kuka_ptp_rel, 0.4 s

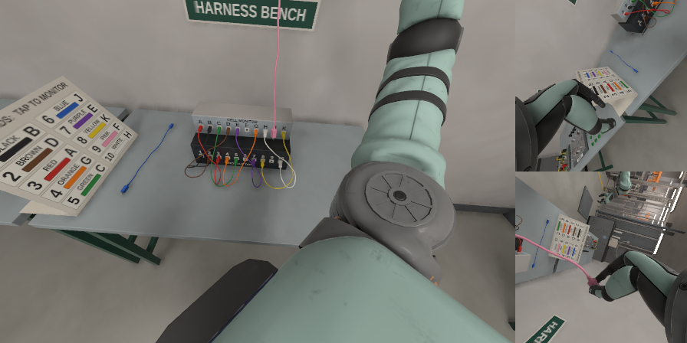R joints 91 89 -16 88 142 -110 -24, 417 -358 632, 80 -16 -58, 20 98 0, 1, tips 13 28 104, 13 48 105, 6 37 53. L joints 68 89 -38 104 121 -82 10, 497 331 351, 18 18 -97, -72 70 -1, 15, tips 13 -20 104, 13 -59 105, 5 -36 62. Torso joints 296. Base. Head -41 48. Camera 89 -52 569, 45 -44 -78, -66 -75 5

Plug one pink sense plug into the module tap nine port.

R: GRIP(0.0)
L: GRIP(15.2)
